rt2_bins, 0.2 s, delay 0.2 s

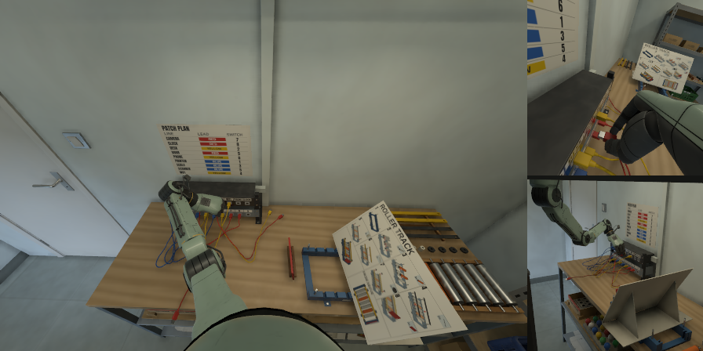R 686 229 173, 33 -4 -94, -10 -99 0, 3, tips 20 40 148, 21 69 150, 8 54 75, -14 52 66. Base. Head 0 41. Camera 113 1 902, 75 0 -66, 0 -100 0

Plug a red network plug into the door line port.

0 133 128 127 128 128 127 255 128 129 128 128 128 128 128 128 128 128 128 129 128 128 128 128 128
